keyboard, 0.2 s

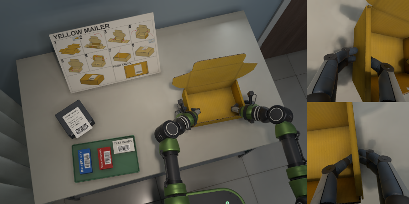R 399 1313 451, -9 85 53, 99 0 16, 5, tips 0 -14 145, 12 8 145, -12 9 146. L 166 1302 420, 15 81 57, 95 -28 14, 5, tips 0 12 144, 12 -8 145, -12 -11 145. Base. Camera 2144, 1 94 33, 100 -1 0

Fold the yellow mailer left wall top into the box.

R> d1 r1 s1 x5 thumb 0 -3 1 index 0 3 1 middle 0 2 1 L> f1 j1 x4 thumb 0 4 3 index 0 -2 1 middle 0 -3 2
